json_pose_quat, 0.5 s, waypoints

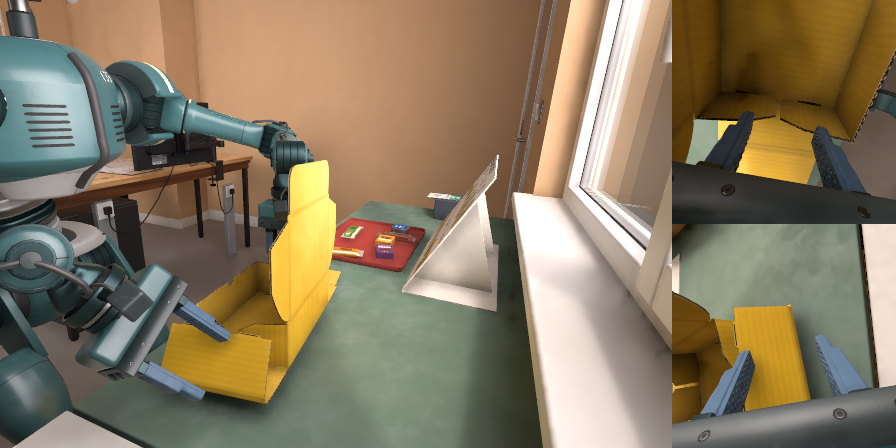R 476 -194 85, 54 42 -73, 5 -88 -47, 62. L 446 127 78, -1 0 -100, -100 0 1, 59. Base. Camera 722 -514 380, -26 92 -30, 96 28 3
{"right": {"position": [0.476, -0.194, 0.085], "rotation": [0.241, -0.928, 0.044, -0.281], "gripper": 0.062}, "left": {"position": [0.446, 0.127, 0.078], "rotation": [0.006, 0.708, -0.706, -0.005], "gripper": 0.059}, "base": [0.000, 0.000, 0.000]}

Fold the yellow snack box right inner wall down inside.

{"right": {"position": [0.472, -0.123, 0.086], "rotation": [0.210, -0.935, 0.031, -0.284]}, "left": {"position": [0.446, 0.127, 0.064], "rotation": [0.003, 0.709, -0.705, -0.002], "gripper": 0.058}}
